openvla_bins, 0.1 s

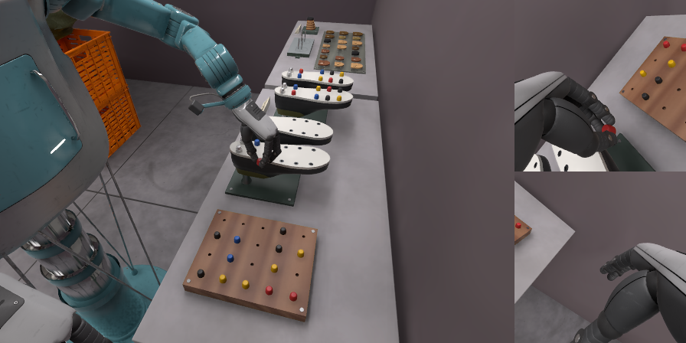R -194 190 308, 1 73 68, 94 22 -26, 96, tips 15 -12 123, 21 106 124, 4 106 125. L 7 -30 679, 2 73 68, -88 -31 36, 7, tips 15 -35 124, 25 -57 126, 7 -57 125. Base. Camera 586, -1 -73 -68

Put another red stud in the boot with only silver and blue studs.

128 128 128 128 128 128 255 128 128 128 128 128 128 128 128 128 130 113 139 128 122 122 0 128 128 128 128 128 128 128 128 128 128 128 128
